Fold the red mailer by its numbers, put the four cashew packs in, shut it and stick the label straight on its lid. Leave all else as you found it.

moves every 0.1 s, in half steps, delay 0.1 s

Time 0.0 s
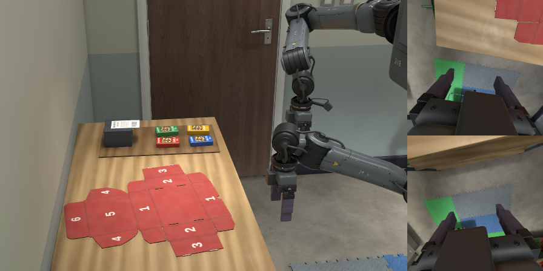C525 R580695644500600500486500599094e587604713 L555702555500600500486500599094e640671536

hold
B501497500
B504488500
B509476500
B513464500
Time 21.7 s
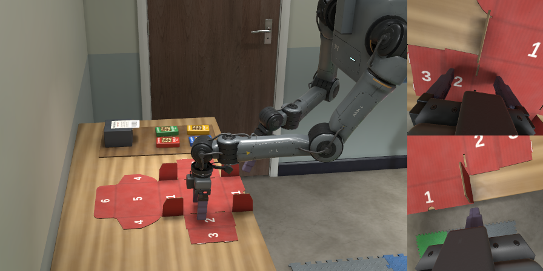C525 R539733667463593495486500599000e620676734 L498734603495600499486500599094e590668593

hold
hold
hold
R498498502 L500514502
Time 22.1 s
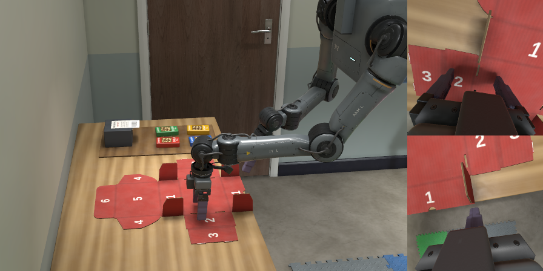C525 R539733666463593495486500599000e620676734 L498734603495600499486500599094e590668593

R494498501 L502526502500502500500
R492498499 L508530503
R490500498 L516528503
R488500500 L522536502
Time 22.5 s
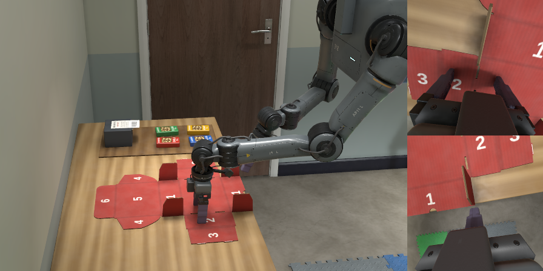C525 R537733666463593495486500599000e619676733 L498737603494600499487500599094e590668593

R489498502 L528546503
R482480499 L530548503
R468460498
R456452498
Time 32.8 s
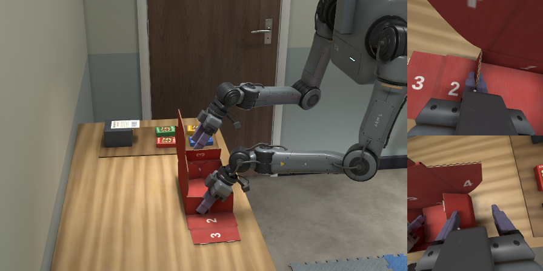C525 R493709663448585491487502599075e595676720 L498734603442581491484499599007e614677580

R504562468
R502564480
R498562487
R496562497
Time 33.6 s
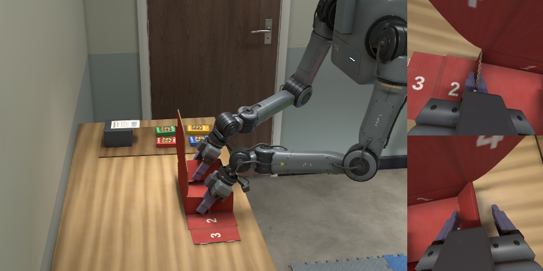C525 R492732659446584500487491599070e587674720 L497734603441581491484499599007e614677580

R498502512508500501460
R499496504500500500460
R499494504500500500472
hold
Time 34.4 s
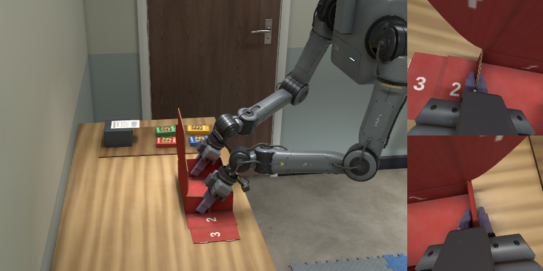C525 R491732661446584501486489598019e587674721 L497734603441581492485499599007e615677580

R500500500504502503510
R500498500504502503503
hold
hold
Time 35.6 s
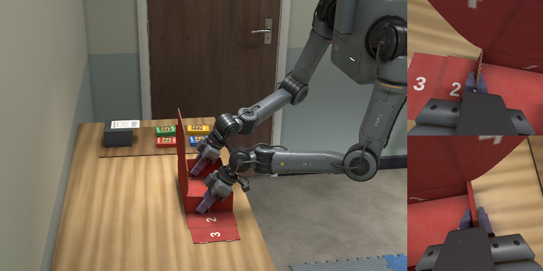C525 R491731661446584502486489598018e587674721 L497734603441581492485499599007e615677580

R504516501
R508530501
R514532499
R520536500504502501500
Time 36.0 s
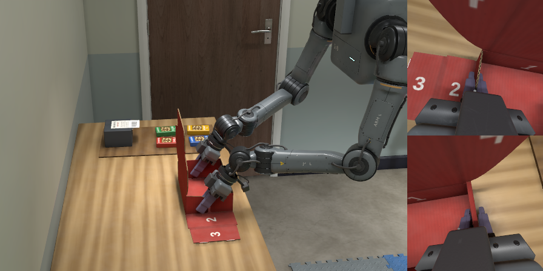C525 R491733661446584501486490599019e588674721 L497734604441581491485500599007e615677580

R524540500
R526544501
R529546499
R531548500
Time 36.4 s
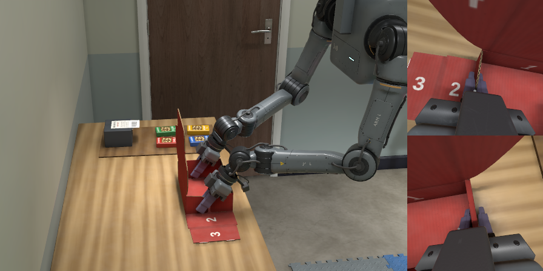C525 R492734662448585502487490599018e588674720 L497734604441581491485500599007e615677580

R531548500
R533548498503498507510
R533548498503498507504
hold
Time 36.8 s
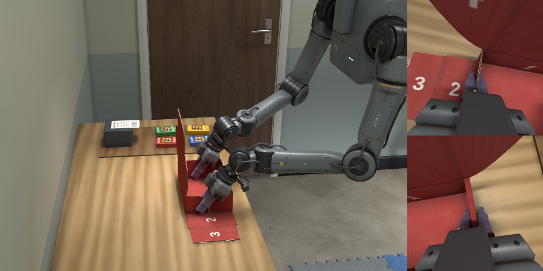C525 R492735662449586502487490599025e588674719 L497734604441581491485500599007e615677580

R531546500
L509512496498498498516
hold
R524542502504502511497
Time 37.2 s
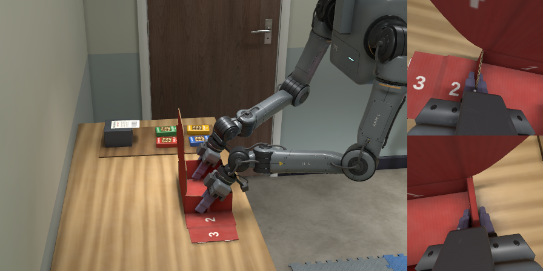C525 R493735661450586501486490599023e589675719 L497734604442581491485500599011e614677580

R516530501498502510500 L509510496
R509516498490502508500 L509506496500500500500
R501502496488502510496 L513498498
R494494497488500510500 L520486502
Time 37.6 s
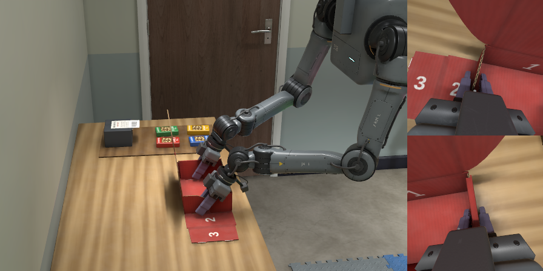C525 R493735661450586497488496599021e591676718 L497734603442581491485500599023e614677580

R494496497491498506479 L530456503504500501500
L538424503506500499500
L543412500509502498500
L542418492509502498500
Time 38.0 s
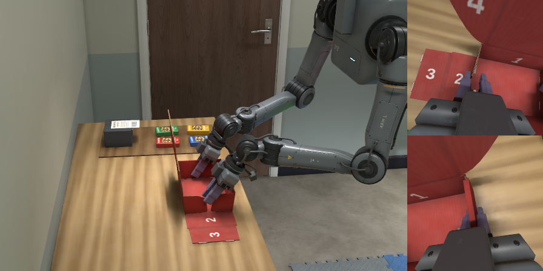C525 R492734660449586493487500599013e592676718 L505720604443582495485496599023e622678577

L532440461509500498500
L517466428509500498477
L507494408506502499500
L500512402506502499500
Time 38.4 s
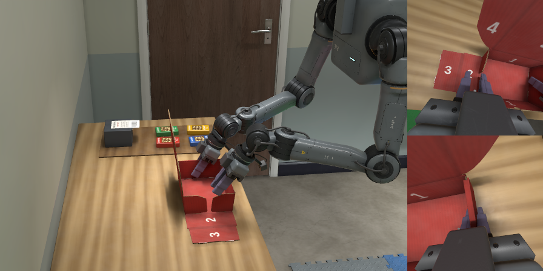C525 R492734660449586493487500599013e592676718 L510711590444583501486490599023e630679586

L496520402509500498500
L494522403509500498500
L495536407507500497500
L495550418507500497500
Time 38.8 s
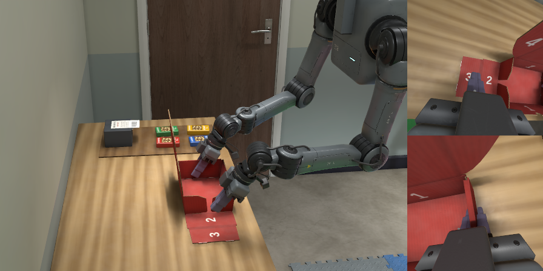C525 R492734660449586493487500599013e592676718 L509717570445583506487484598000e621678599

L495564438507500497500
L495568460507500497500
L498546479
hold
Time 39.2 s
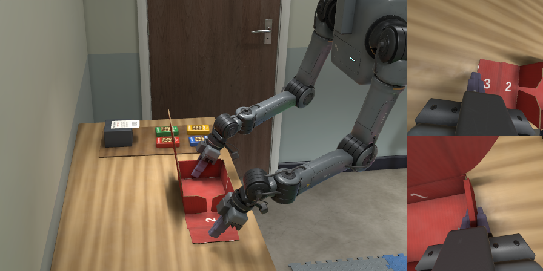C525 R492734660449586493487500599013e592676718 L508729560447584511487479597000e615677595

L500500500500500500500
hold
hold
R498502498499500504512 L501484504491512496540
R496502497 L502468509483526493540
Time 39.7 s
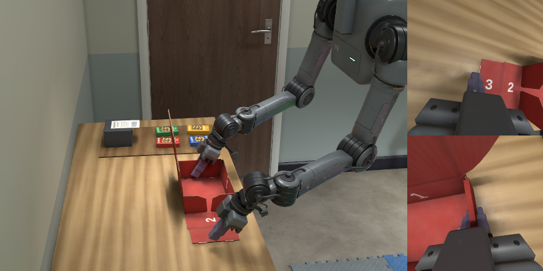C525 R492734660449586493487500599013e592676718 L508729560447584511488480597000e615677595

L501460508481530492540
L500460510481530490540
L501462516481532490540
L500466520481532490540
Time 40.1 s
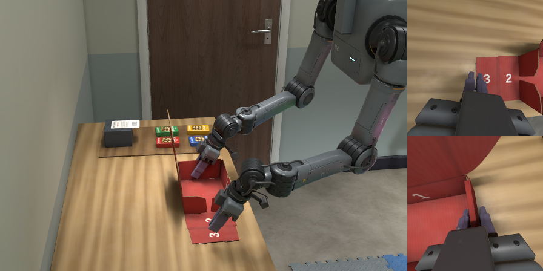C525 R492734660448585492486500599025e592676718 L508720563455589509510495599022e613677592

R500496502 L500468522483532491540
R500490502 L499470526483532491528
R498490500 L498476534486532489500
R498494500500502502497 L497484536486532489500
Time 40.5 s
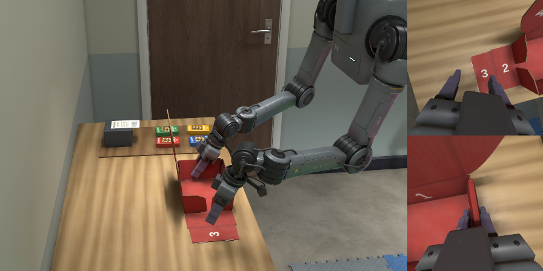C525 R492732660448585493486500599025e592676719 L508713568463593507534507594072e608676592

R498498500500500502509 L497490540486532489500
L499496540488534490500
R500500500500500500490 L499500540490534490500
R500500500 L497506540490534490500
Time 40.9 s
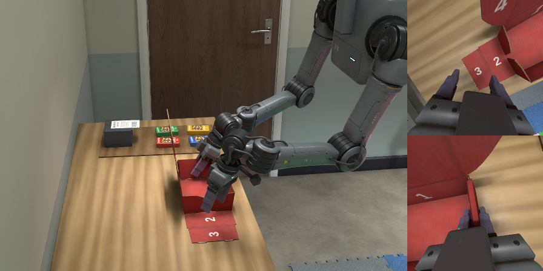C525 R492732660447584492486500599023e592676719 L507711577472596506558512581072e604674593

L497508540490534490500
R500500500502500500490 L499510540490534488500
R500500500502500500490 L497512540492534488500
R500500500500500500508 L495512540492534490500
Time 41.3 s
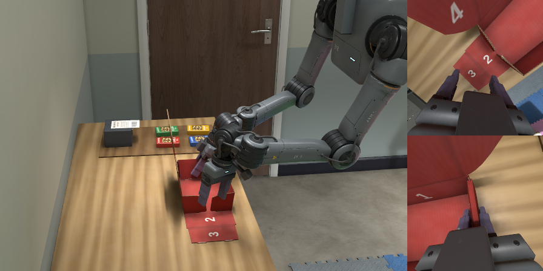C525 R492732660447584493487500599016e592676719 L507713586482598504578512562072e599672593

R500500500 L497510540492534490500
L499510540494534489500
L497512540496534487500
L497512538496534487500
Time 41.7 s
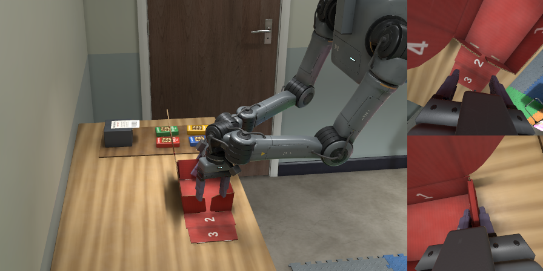C525 R492732660447584493487500599025e592676719 L506716595491600502592508539072e593670594

L497510540496534489500
L499510538496532489500
L498506522497520493500
L499502506
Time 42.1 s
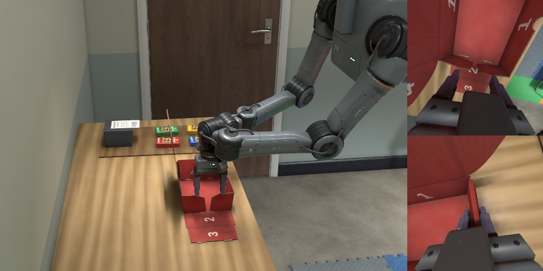C525 R492732660447584493487500599025e592676719 L506718603500600500599500515072e588666596

hold
hold
hold
hold
R498500500
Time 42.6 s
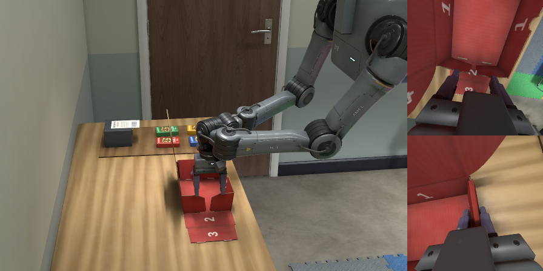C525 R492732660447584493487500599025e592676719 L506718603500600500599500514072e588667596

hold
R498498500
hold
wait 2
L495506505500502500500
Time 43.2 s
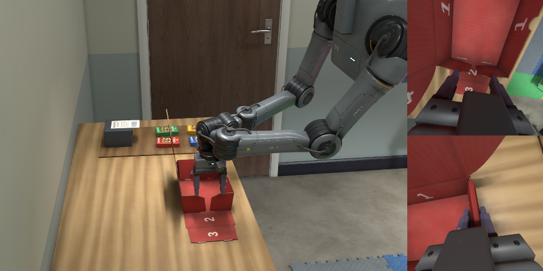C525 R491732660447584493487500599025e592676719 L506718603500600500599500514072e588667596

L490514508
L493514507
L498510502502500500487
L502512500
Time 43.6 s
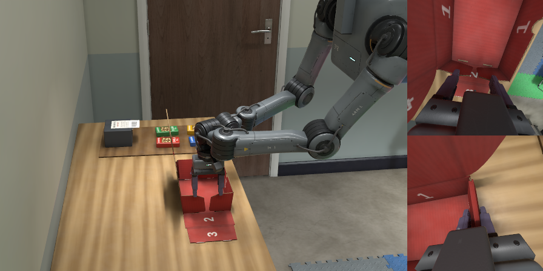C525 R491732660447584493487500599025e592676719 L504720604500600500599500513071e587666594

L504514501
L504514501
R500500500502500498490 L504510501
R497500506514500501490 L504512501
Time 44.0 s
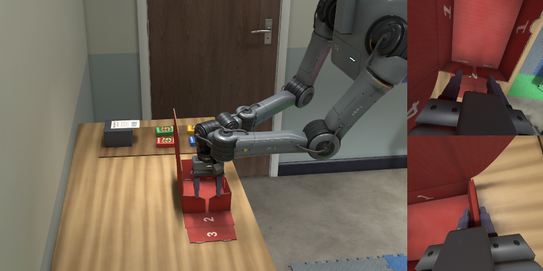C525 R491732660447585493487500599025e591676719 L504721604500600500599500513058e587666593

R492500511524500504490
R492500511518500503500 L504512501
R497498506
hold
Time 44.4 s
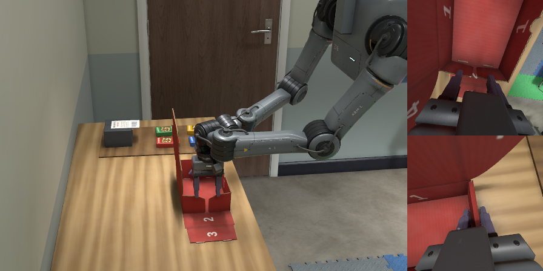C525 R490732661446584503487488598022e586673720 L504721604499600500599501513058e587666593

R502498502500500500490
hold
hold
hold
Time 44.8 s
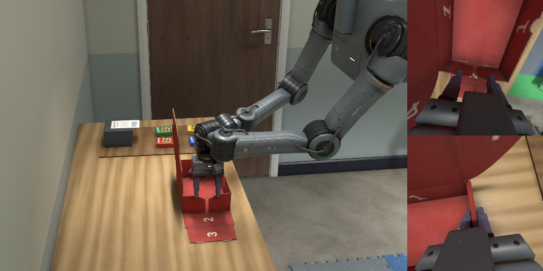C525 R490731662446584502486489598016e586674721 L504721604499600500599501513058e587666593

hold
hold
R504514501504502501500
R504526501
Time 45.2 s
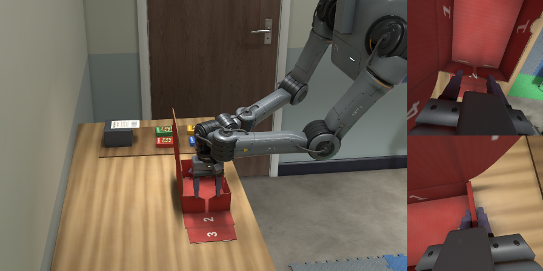C525 R490732662446584502487489599016e586674720 L504721604499600500599501513058e587666593

R510530500
R516538501
R522542502
R526544503
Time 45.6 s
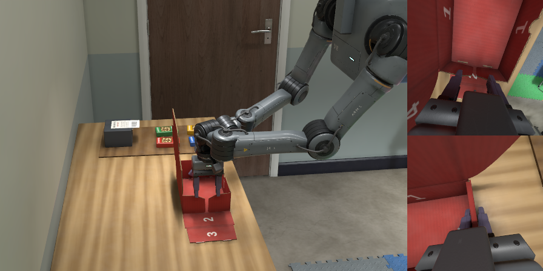C525 R490734662446584501487490599017e587674720 L504721604500600500599500513058e587666593

R528546501
R530546502
R530546502
R530548502506498503510
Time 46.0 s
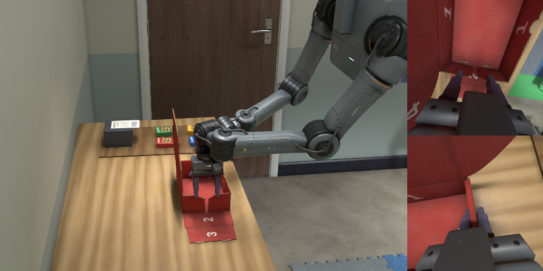C525 R490735662447585501488491599017e588674719 L503721604499600500599501513057e587666593

R530548502506498503505
R532548502
R530546502507498505500
hold
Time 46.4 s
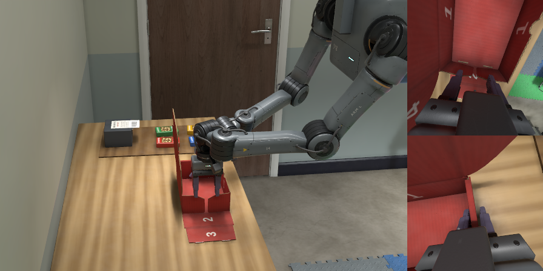C525 R491735662449586502487490599022e587674719 L503721605499600500599501513057e587666593

hold
L511512498500500498512
L509508498
R524540500 L507504497500502498500
R516528499496500509500 L507502497
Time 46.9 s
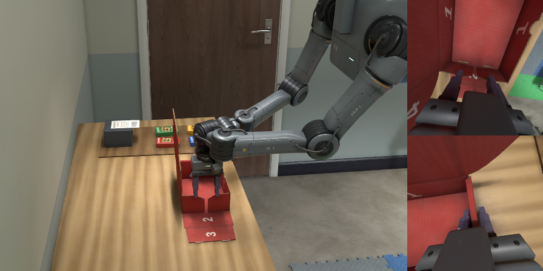C525 R491735662449586503487489599022e587674719 L503721604499600500599501513057e587666593

R509514496488500508500
R501502496484502507500 L508492499
R494494497486502508478 L506482499500498500500
R492494499490500508500 L503480484501484504500
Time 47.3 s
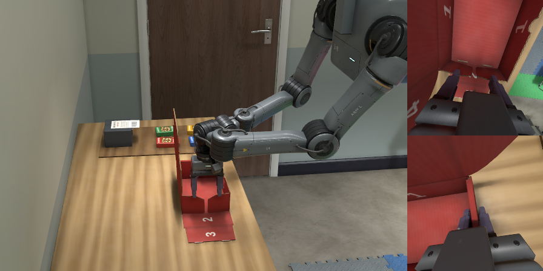C525 R491735661450586495487498599022e591676718 L504719604500600500599500513069e587666595

L502486468502470509500
L501490460504466511500
L504492458504466511500
L503490460506466511500
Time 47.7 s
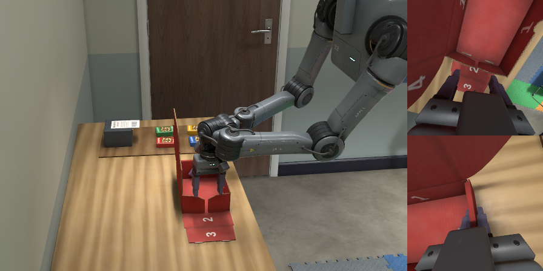C525 R490734661447585493487500599013e591676718 L504716597493600502594506534069e592669594

L503490460506464511500
R500502500 L501492460506464511500
L501490460508466512460
L503490460508466510460
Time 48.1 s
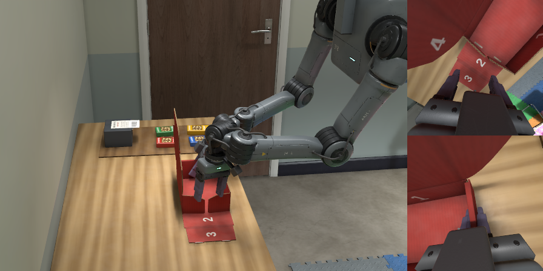C525 R490734661447585493487500599013e591676718 L505714588483599504581511558069e598672592

L503492462510466510460
L501494460510466510500
L503496460510466510500
L503498460510466510460
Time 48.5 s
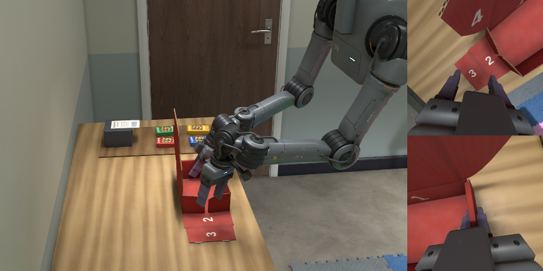C525 R490734661447585493487500599013e591676718 L505712579475597506562511578051e602674592

L501504460512466510460
L501512460514468511471
L501516462514468511500
L502522468515468509500
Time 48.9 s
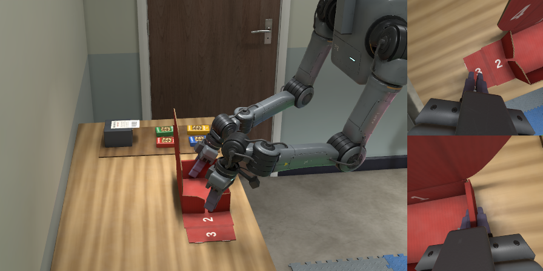C525 R490734661447585493487500599013e591676718 L505713570465593508539507592000e607675592

L502528470515468509500
L500532476517468509500
L500536480517468509500
L499538484517468509500
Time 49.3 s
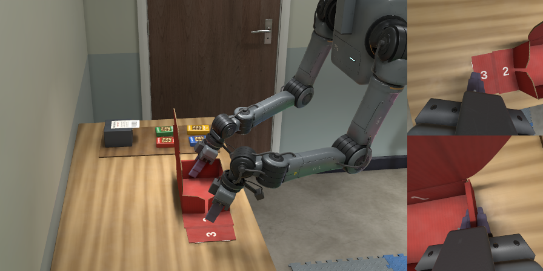C525 R490734661447585493487500599013e591675718 L505719564457590510515496599000e611677592

L501540486519470510500
L500540490521470510500e510502510
L499536492519472508500
L501522494511482504500
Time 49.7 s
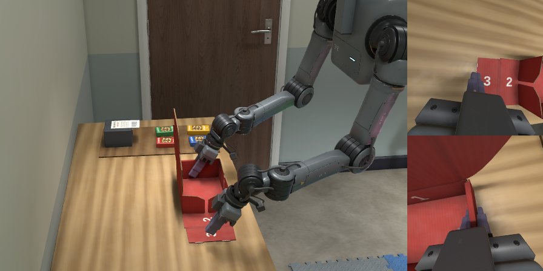C525 R490734661447585493487500599013e591675718 L505728561448585511492482598000e613677594

L500508498
hold
hold
R500488500494500501500 L497518506498502500500
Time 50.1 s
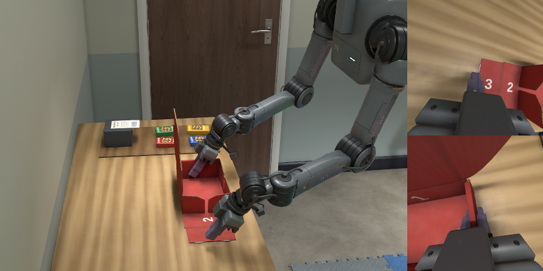C525 R490734661448585493487500599013e591675718 L505730561447584511487479597000e613677594

R498478500488500500500 L496534511
R498482500 L497526518
R498494500 L496506524
R500504500 L497488518
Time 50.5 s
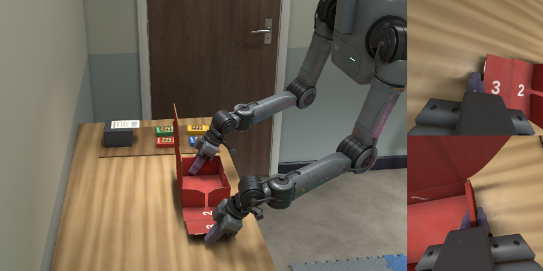C525 R490731661448584489487505599013e593676718 L505735564447584511488479597000e615677593

R500510498504500501500 L497474516
R501514496506500501500 L496454522
R499512496506500501500 L493434535
L493424551
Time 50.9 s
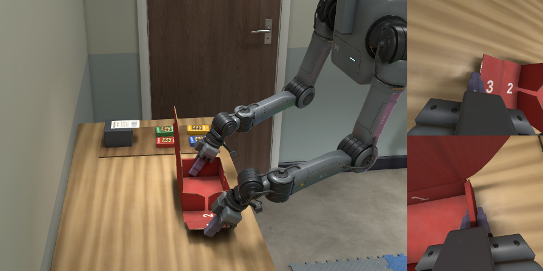C525 R490733661447584492488501599013e591676718 L504727568447584511488480597000e615677597

R502502500 L492424564500502500540
R502502498 L490430575494502499540
L488440585490500500540
L490458590484500501540
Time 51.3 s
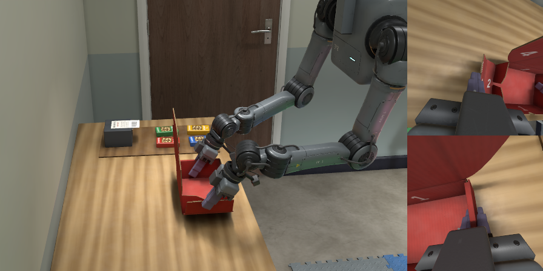C525 R490734661448585493488501599013e591676718 L502711582447584509488483598000e618678596

L492476586482500501540
L498490553488500500540
R500500498 L502504521496502499540
L503508505500502500540
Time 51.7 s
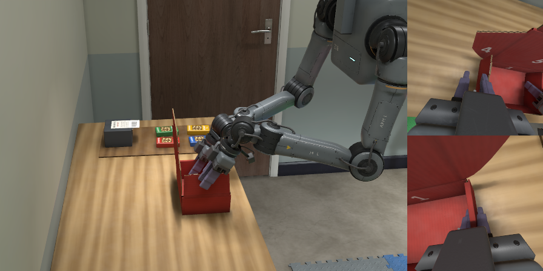C525 R490734661448585493487500599013e591676718 L500705596446584499488493599042e617678582

hold
hold
L499500504
L496516524492500499500
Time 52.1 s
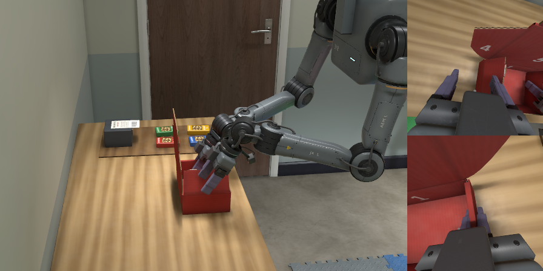C525 R490734661448585493487501599013e591676718 L501706596446584500488493599074e618678582

L494536544486500497500
L494550542490500498500
L496560534496500499500
L494562519
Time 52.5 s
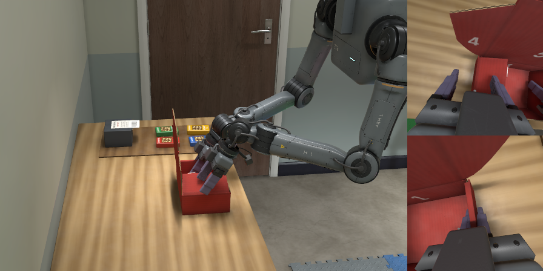C525 R490734661448585493487501599013e591676718 L499714604447585494488500599074e612676575

L494560509
L494558501
L492554497498500500460
L494544489486500499460
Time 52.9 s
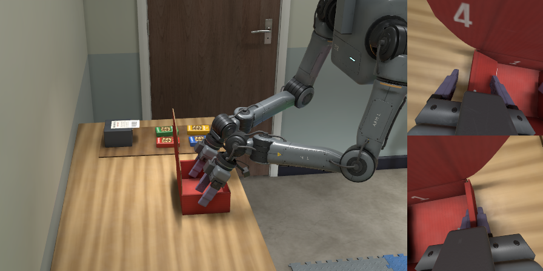C525 R490734661448585493488500599013e591676718 L498727606447585494488500599075e611676577

L497528481476500500460
L499512482482500499500
L500500490494500499460
L499496496498500500463
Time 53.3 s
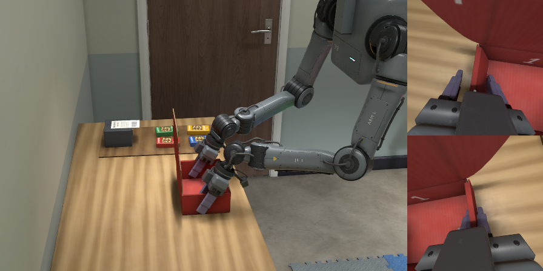C525 R490734660447585493487501599013e591676718 L497732604448584484489512599043e606674573

R498502510502500500500 L499496492
hold
hold
hold
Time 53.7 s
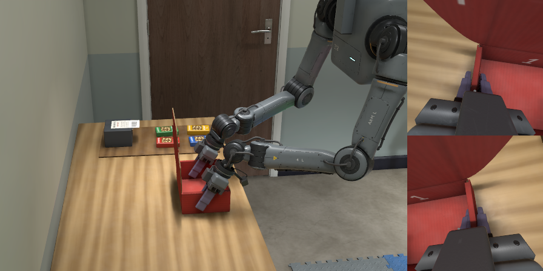C525 R490734661447585493487501599013e591676718 L497732603448584485489511599016e607674573

hold
L500498500498500500496
hold
L500500500
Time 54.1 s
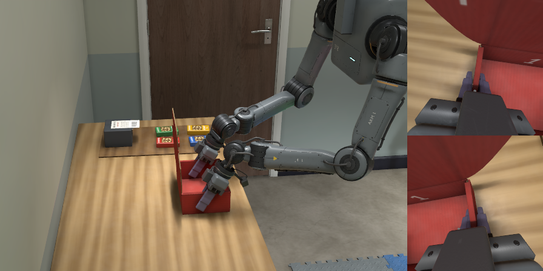C525 R490734661447585493487500599013e591676718 L497731603448584485489511599016e607674573

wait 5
L500502500
hold
hold
hold
L504514501
L508526501
